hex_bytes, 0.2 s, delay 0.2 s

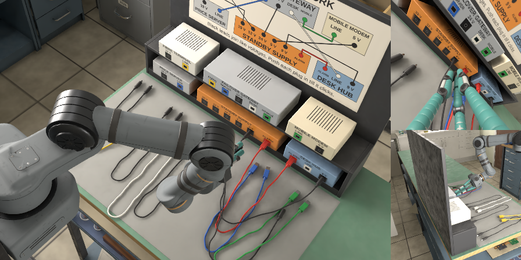R 165 1187 832, 60 35 72, 22 -94 27, 13. Base. Camera 1257, 3 80 60, 100 -4 0

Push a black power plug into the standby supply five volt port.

8D780B8FA800800800FFF800800800
